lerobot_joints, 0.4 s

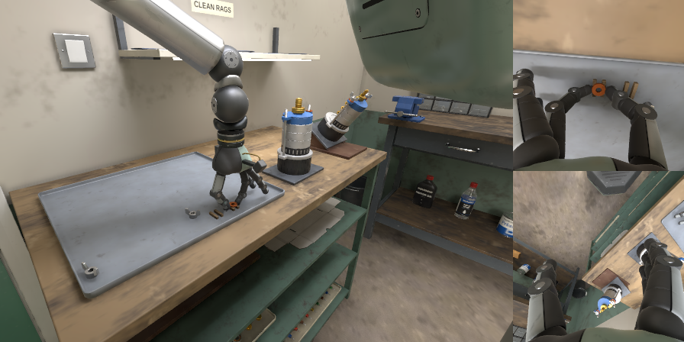R joints 141 36 -124 120 -69 34 79, 449 -183 362, 0 0 -100, 0 100 0, 126, tips 0 -75 145, 23 74 147, 0 74 147, -23 74 147. L joints 87 51 -123 117 -59 -17 106, 392 264 22, 0 0 -100, -70 71 0, 18, tips 0 19 145, 23 -94 136, 0 -17 146, -23 -93 137. Torso joints 833. Base. Camera -153 219 343, 92 -2 -40, -2 -100 2
{"right_j1.pos": 140.7, "right_j2.pos": 35.7, "right_j3.pos": -123.5, "right_j4.pos": 120.5, "right_j5.pos": -69.1, "right_j6.pos": 33.7, "right_j7.pos": 78.9, "right_grip.pos": 100, "right_thumb_x.pos": 0.0, "right_thumb_y.pos": -75.3, "right_thumb_z.pos": 145.1, "right_index_x.pos": 23.0, "right_index_y.pos": 73.6, "right_index_z.pos": 146.7, "right_middle_x.pos": 0.0, "right_middle_y.pos": 73.6, "right_middle_z.pos": 146.7, "right_ring_x.pos": -23.0, "right_ring_y.pos": 73.6, "right_ring_z.pos": 146.7, "left_j1.pos": 87.5, "left_j2.pos": 51.3, "left_j3.pos": -123.3, "left_j4.pos": 117.2, "left_j5.pos": -58.6, "left_j6.pos": -16.7, "left_j7.pos": 106.4, "left_grip.pos": 15, "left_thumb_x.pos": 0.0, "left_thumb_y.pos": 19.2, "left_thumb_z.pos": 144.6, "left_index_x.pos": 23.0, "left_index_y.pos": -93.9, "left_index_z.pos": 136.1, "left_middle_x.pos": 0.0, "left_middle_y.pos": -16.9, "left_middle_z.pos": 146.5, "left_ring_x.pos": -23.0, "left_ring_y.pos": -93.4, "left_ring_z.pos": 136.7, "t1.pos": 832.9, "forward.pos": 0.0, "left.pos": 0.0, "turn_left.pos": 0.0}

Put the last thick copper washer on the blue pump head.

{"right_j1.pos": 140.7, "right_j2.pos": 35.7, "right_j3.pos": -123.6, "right_j4.pos": 120.4, "right_j5.pos": -69.1, "right_j6.pos": 33.6, "right_j7.pos": 78.9, "right_grip.pos": 100, "right_thumb_x.pos": 0.0, "right_thumb_y.pos": -75.3, "right_thumb_z.pos": 145.1, "right_index_x.pos": 23.0, "right_index_y.pos": 73.6, "right_index_z.pos": 146.8, "right_middle_x.pos": 0.0, "right_middle_y.pos": 73.6, "right_middle_z.pos": 146.8, "right_ring_x.pos": -23.0, "right_ring_y.pos": 73.6, "right_ring_z.pos": 146.8, "left_j1.pos": 87.4, "left_j2.pos": 50.9, "left_j3.pos": -123.2, "left_j4.pos": 117.1, "left_j5.pos": -58.7, "left_j6.pos": -16.6, "left_j7.pos": 106.7, "left_grip.pos": 3, "left_thumb_x.pos": 0.0, "left_thumb_y.pos": 15.9, "left_thumb_z.pos": 143.7, "left_index_x.pos": 23.0, "left_index_y.pos": -95.3, "left_index_z.pos": 135.2, "left_middle_x.pos": 0.0, "left_middle_y.pos": -13.7, "left_middle_z.pos": 145.7, "left_ring_x.pos": -23.0, "left_ring_y.pos": -93.1, "left_ring_z.pos": 136.4, "t1.pos": 832.8, "forward.pos": 0.0, "left.pos": 0.0, "turn_left.pos": 0.0}
